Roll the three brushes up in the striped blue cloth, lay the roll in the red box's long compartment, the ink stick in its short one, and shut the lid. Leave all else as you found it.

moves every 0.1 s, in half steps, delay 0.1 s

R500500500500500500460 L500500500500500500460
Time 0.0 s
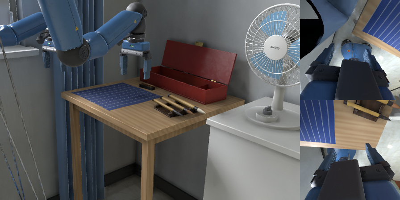C519 R491581552500600500585500447094e447546490 L399591609500600500585500447094e354547544

R499500499501494499460 L496498493500506500460
R497500494504486496460 L491496481500518500460
R495500488504472496460 L479492462500536500500
R491502478503456497460 L467488441500556500460
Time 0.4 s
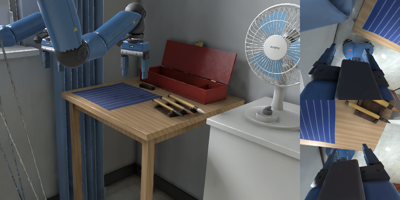C519 R491581552501600501588500452076e446547488 L398590607500600500582500442086e353547543

R488504473501444499472 L461486428500568500460
R486504470499438499500 L458486425500572500469
R486504470497434497500 L457486423500574500500
R487506471497434497500 L458486425499574501500
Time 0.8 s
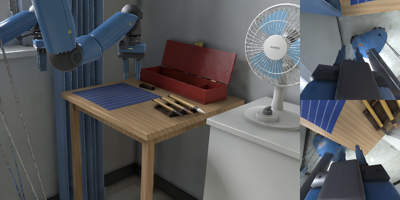C519 R488582546502600503599498490033e443548483 L390587593500600500545500411029e344550530

R487506471499434499500 L458486425500574500500
R487504471499434499500 L459486426506576497500
R487504471499436499500 L459486426506574497500
R487504471499440499500 L459486426503570500500
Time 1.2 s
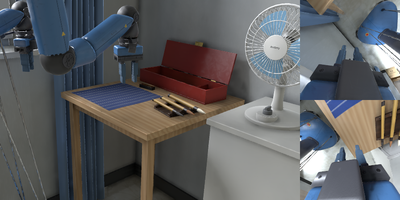C519 R485583539502600503589497545033e439550477 L379584574502600503482503402026e333550514

R488504478499454499500 L469488439497558503500
R493502487499470499500 L479492459494540505500
R499502496499482499500 L487496480496522504500
L495500494497508503500
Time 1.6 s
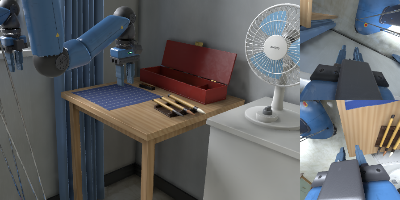C519 R483584535502600503571496570033e436550473 L373581562501600501447501415026e323547504

R500500500
hold
hold
hold
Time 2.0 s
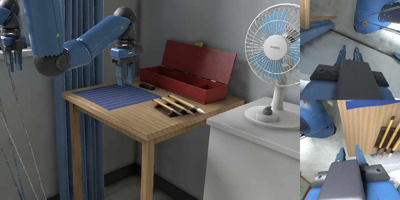C519 R483584535502600503570496571033e436550473 L373582562500600500445500416026e323547504

hold
B504500498
B509501494
B516501490
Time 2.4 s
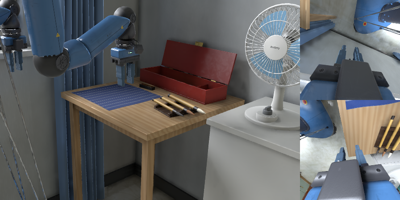C519 R484583535503600503570496571033e436550473 L373581563500600500445500416026e323547505

B521502486
B527502483
B531502480
B535502478
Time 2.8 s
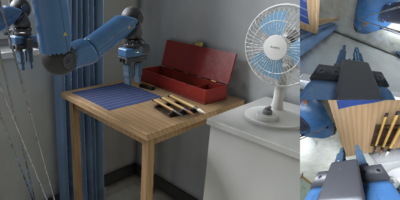C519 R491584539503600503574496568033e440550478 L382582572500600500441500419026e329547515

B537502476
B539502475
B540502475
B540502474
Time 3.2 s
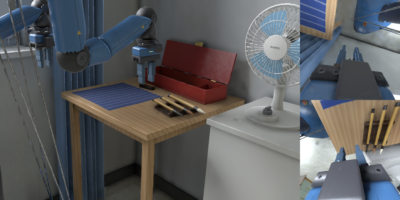C519 R504584545503600502578496562033e448550488 L397582586500600500435500424026e339547532

B539502475
B537502476
B535502478
B531502479
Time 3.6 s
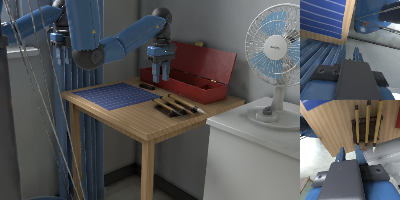C519 R517584550503600502583496556033e457550498 L414582599500600500430500429026e352547550

B527502482
B522502486
B517502490
B511501493
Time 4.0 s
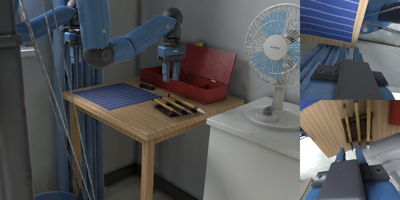C519 R526584553503600502586497552033e464550504 L425582607500600500426499432026e362547562

hold
L498498496
hold
hold
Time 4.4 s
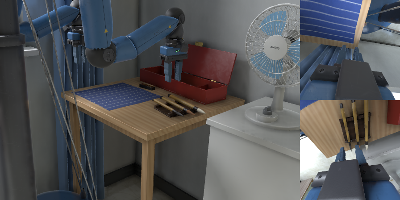C519 R527584553503600502586496551033e465550505 L427582608500600500426500433026e364547565

hold
hold
hold
hold
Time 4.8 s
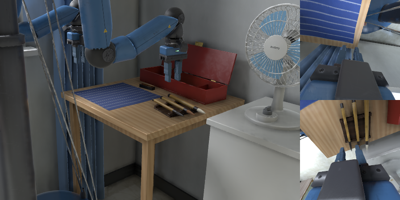C519 R527584553503600502586496551033e465550505 L427582608500600500426500433026e364547565

hold
hold
R500506500e500508500 L500506500e500508500
R500522500e500522500 L500522500e500522500
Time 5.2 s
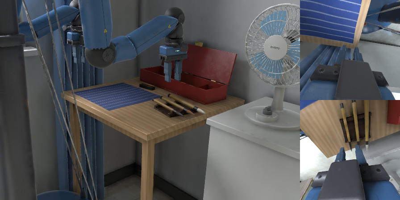C519 R527584553503600502586496551033e465550505 L427582608500600500426500433026e364547565

R500536500e500536500 L500536500e500536500
R500548500e498542499 L500546500e498540499
R500552500e497542498 L500552500e497540498
R500546500e498540499 L500546500e498540499
